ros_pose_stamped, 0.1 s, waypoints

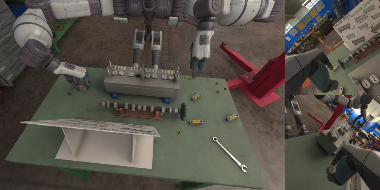R 722 -303 88, 9 2 -100, -23 97 0, 13, tips 22 34 153, 23 81 154, 9 56 79. L 668 245 223, 0 10 -100, -100 1 0, 25, tips 22 -26 153, 22 -90 155, 8 -54 93. Base. Camera 1171 38 651, -61 -3 -79, -9 100 3
right_pose: {position: {x: 0.7216, y: -0.3027, z: 0.0884}, orientation: {x: -0.118, y: 0.992, z: 0.005, w: 0.044}}
right_gripper: {position: 0.0132}
right_thumb: {thumb_x: 0.0215, thumb_y: 0.0345, thumb_z: 0.1530}
right_index: {index_x: 0.0234, index_y: 0.0806, index_z: 0.1544}
right_middle: {middle_x: 0.0088, middle_y: 0.0556, middle_z: 0.0786}
left_pose: {position: {x: 0.6678, y: 0.2446, z: 0.2226}, orientation: {x: -0.704, y: 0.709, z: 0.035, w: 0.035}}
left_gripper: {position: 0.0254}
left_thumb: {thumb_x: 0.0215, thumb_y: -0.0259, thumb_z: 0.1531}
left_index: {index_x: 0.0219, index_y: -0.0897, index_z: 0.1548}
left_middle: {middle_x: 0.0081, middle_y: -0.0538, middle_z: 0.0925}
base: {forward: 0.0000, left: 0.0000, turn_left: 0.000}

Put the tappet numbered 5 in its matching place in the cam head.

right_pose: {position: {x: 0.7277, y: -0.2867, z: 0.0967}, orientation: {x: -0.069, y: 0.997, z: 0.004, w: 0.045}}
right_gripper: {position: 0.0000}
right_thumb: {thumb_x: 0.0223, thumb_y: 0.0444, thumb_z: 0.1509}
right_index: {index_x: 0.0248, index_y: 0.0706, index_z: 0.1518}
right_middle: {middle_x: 0.0088, middle_y: 0.0556, middle_z: 0.0784}
left_pose: {position: {x: 0.6682, y: 0.2446, z: 0.2223}, orientation: {x: -0.700, y: 0.712, z: 0.036, w: 0.035}}
left_gripper: {position: 0.0260}
left_thumb: {thumb_x: 0.0217, thumb_y: -0.0262, thumb_z: 0.1530}
left_index: {index_x: 0.0221, index_y: -0.0902, index_z: 0.1547}
left_middle: {middle_x: 0.0090, middle_y: -0.0540, middle_z: 0.0921}
